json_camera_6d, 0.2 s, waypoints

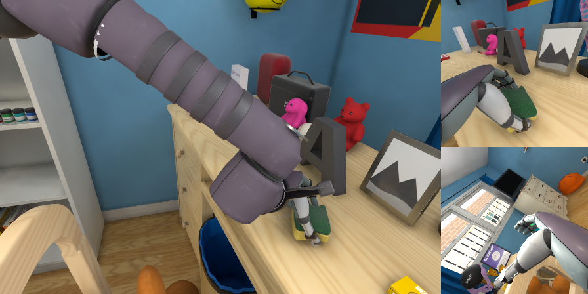R -233 164 6, 89 -33 31, 43 44 -79, 114, tips 15 -24 137, 21 109 141, 4 109 141, -13 110 136, -28 111 118. L 188 146 496, 54 73 42, -22 61 -76, 71, tips 17 4 140, 21 -82 141, 4 -83 141, -12 -88 136, -28 -77 121. Camera 1146, 2 -87 -49
{"right": {"position": [-0.233, 0.164, 0.006], "rotation": [-0.119, -0.837, -0.535, 0.435, 0.440, -0.786], "gripper": 0.114, "thumb": [0.015, -0.024, 0.137], "index": [0.021, 0.109, 0.141], "middle": [0.004, 0.109, 0.141], "ring": [-0.013, 0.110, 0.136], "little": [-0.028, 0.111, 0.118]}, "left": {"position": [0.188, 0.146, 0.496], "rotation": [0.812, -0.320, -0.488, -0.219, 0.607, -0.764], "gripper": 0.071, "thumb": [0.017, 0.004, 0.140], "index": [0.021, -0.082, 0.141], "middle": [0.004, -0.083, 0.141], "ring": [-0.012, -0.088, 0.136], "little": [-0.028, -0.077, 0.121]}}

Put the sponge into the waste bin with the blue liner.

{"right": {"position": [-0.233, 0.164, 0.007], "rotation": [-0.121, -0.836, -0.535, 0.435, 0.440, -0.786], "gripper": 0.114, "thumb": [0.015, -0.024, 0.137], "index": [0.021, 0.109, 0.141], "middle": [0.004, 0.109, 0.141], "ring": [-0.013, 0.110, 0.136], "little": [-0.028, 0.111, 0.118]}, "left": {"position": [0.210, 0.132, 0.529], "rotation": [0.811, -0.319, -0.489, -0.220, 0.609, -0.762], "gripper": 0.057, "thumb": [0.015, 0.001, 0.140], "index": [0.021, -0.079, 0.140], "middle": [0.004, -0.080, 0.140], "ring": [-0.012, -0.087, 0.136], "little": [-0.028, -0.078, 0.121]}}
